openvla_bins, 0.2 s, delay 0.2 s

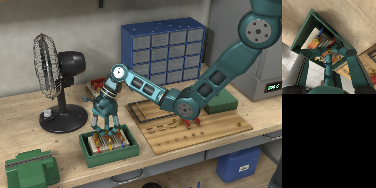R -132 141 1202, -1 85 53, 84 -28 46, 16, tips 0 -16 152, 14 8 153, -15 8 153. Base. Camera 833, 2 -85 -53

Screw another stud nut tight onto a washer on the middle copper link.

128 127 128 128 87 105 20 128 127 128 128 128 128 128 128 128 128 128 128
